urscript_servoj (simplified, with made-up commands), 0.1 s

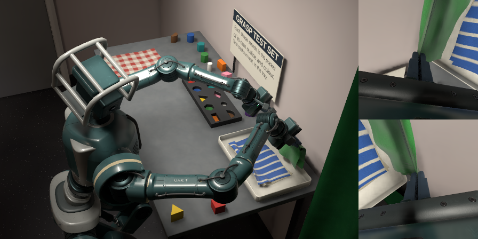R joints 98 30 -88 70 64 -65 -44, 711 -195 174, 70 -1 -71, 71 -1 70, 3. L joints 106 1 -106 53 75 -61 -30, 707 2 173, 70 0 -71, -71 -2 -70, 3. Torso joints 267. Base. Camera -75 -1080 1247, 26 71 -66, 94 -34 0
right: servoj([1.7107, 0.5296, -1.5434, 1.2209, 1.1162, -1.1281, -0.7643])
right: rq_move(248)
left: servoj([1.8583, 0.0174, -1.8548, 0.9170, 1.3142, -1.0607, -0.5166])
left: rq_move(249)
set_torso([0.267])
set_base([0.000, 0.000, 0.0000])

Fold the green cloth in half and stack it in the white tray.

right: servoj([1.6947, 0.4926, -1.5405, 1.1388, 1.0893, -1.0733, -0.7925])
right: rq_move(243)
left: servoj([1.8247, -0.0231, -1.8530, 0.8050, 1.2947, -1.0152, -0.5679])
left: rq_move(243)
